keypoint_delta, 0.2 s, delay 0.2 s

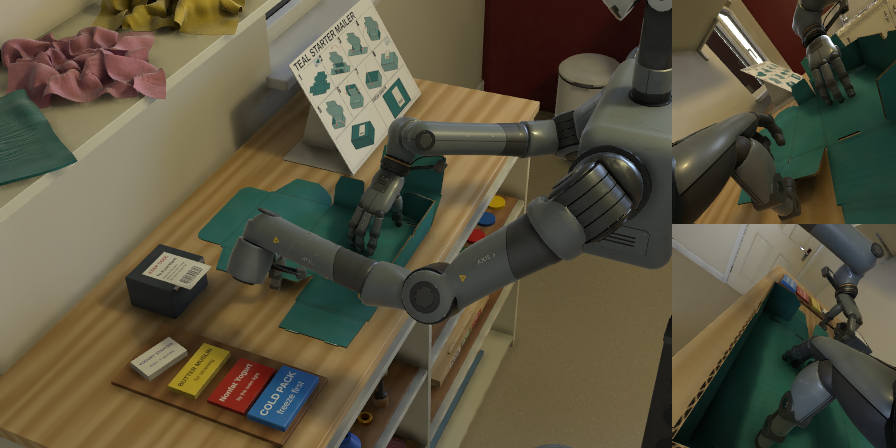R 37 1233 1605, -6 100 -1, -62 -4 -78, 96, tips 17 -13 122, 29 105 124, 6 107 125, -18 107 121. L -171 1207 1480, 4 94 34, -11 35 -93, 29, tips 17 -15 108, 27 -77 109, 6 -44 75, -13 -40 67. Base. Camera 1248, -3 60 80, 100 5 0

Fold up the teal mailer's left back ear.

R498520499501497494512503508t502513504i500501500m500502501r500499500 L506485510509489541507479527t503496498i501500500m500500500r500500500 B500500498
